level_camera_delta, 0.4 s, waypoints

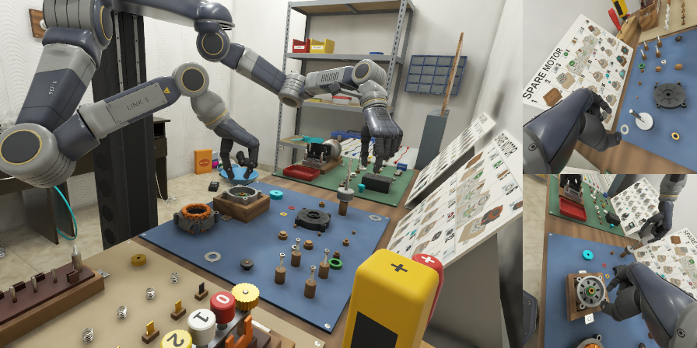R -38 226 672, 0 100 0, 95 0 32, 10, tips 15 29 124, 15 65 126, 6 44 73, -10 41 65, -22 39 59. L 282 192 707, -1 100 0, -16 0 99, 26, tips 15 -19 124, 15 -75 126, 7 -43 74, -10 -40 66, -22 -39 59. Base. Camera 332, 2 32 95, 100 -6 0

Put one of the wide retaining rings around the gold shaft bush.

R466451395501494500501t500500500i500500500m500500501r500499500l501500499 L531595485500494499501t500501500m500500500r500500500l500500500 B500500500
